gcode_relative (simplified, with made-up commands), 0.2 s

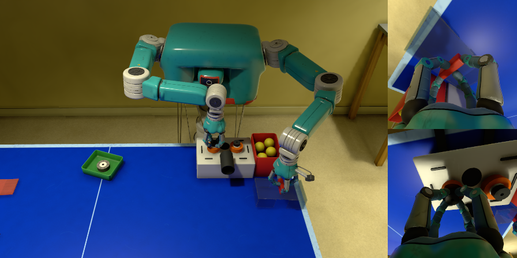R 423 21 884, 0 0 -100, 75 66 0, 20, tips 0 -15 121, 16 0 122, 0 18 123, -18 0 122. L 582 264 840, 1 -1 -100, 100 6 1, 49, tips 0 29 122, 14 0 117, 0 -33 122, -9 0 114. Base. Camera 1377 7 1773, -75 -5 -65, -7 100 0

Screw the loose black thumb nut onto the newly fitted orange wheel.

T1 G91 G1 X0.6 Y0.2 Z-0.4 A0.2 B0.2 C-23.4 S5.3
T2 G91 G1 X0.0 Y0.0 Z0.0 A0.0 B0.0 C0.0 S34.2
